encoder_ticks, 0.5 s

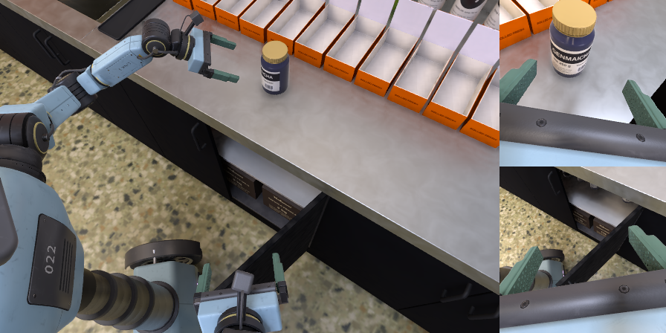R joints 57 32 -34 115 -89 87 -21, 412 -54 1165, 7 75 -66, 100 -3 6, 110. L joints -11 53 31 113 -119 58 -3, 461 512 1070, 85 -5 -52, -7 -100 -2, 110. Torso joints 342. Camera 449 -162 1746, 1 45 -89, 99 -16 -7
2693,2408,1665,3354,1032,3037,1811,110,1928,2650,2397,3332,697,2713,2012,110,342

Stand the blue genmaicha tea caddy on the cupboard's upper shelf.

2694,2408,1665,3354,1033,3038,1811,110,2208,2740,2126,3153,661,2774,2111,110,342
